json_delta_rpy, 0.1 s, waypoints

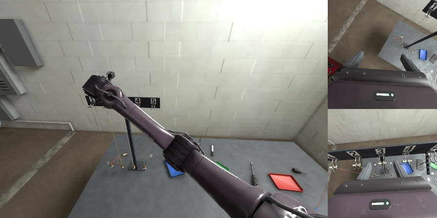R 735 -27 650, 63 -30 -72, -43 -90 0, 64. L 563 361 744, 54 0 -84, 1 -100 0, 110. Base. Head -22 31. Camera 142 -31 957, 79 -32 -52, -37 -93 0

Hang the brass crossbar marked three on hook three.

{"right": {"position": {"x": -39.2, "y": 18.9, "z": 13.4}, "rotation": {"roll": -0.3, "pitch": 0.1, "yaw": 0.0}, "grip": 0.88}, "left": {"position": {"x": -0.7, "y": 0.0, "z": 0.3}, "rotation": {"roll": 0.0, "pitch": 0.0, "yaw": -0.5}}, "base": {"forward": -0.1, "left": 0.0, "turn_left": 0.0}, "head": {"pan": 0.1, "tilt": 0.0}}
